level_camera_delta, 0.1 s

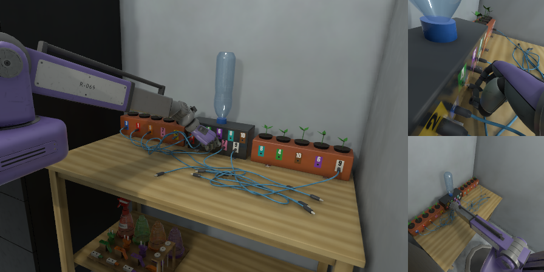R 52 413 1150, 18 89 42, 90 3 -44, 0, tips 17 37 105, 19 56 103, 7 33 70, -8 29 64, -17 31 56. Base. Camera 444, 1 30 96, 100 -5 0

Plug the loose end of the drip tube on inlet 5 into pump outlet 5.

R502500506500500500500t506526479i506478481m500500500r500500498l501500501 B500500500
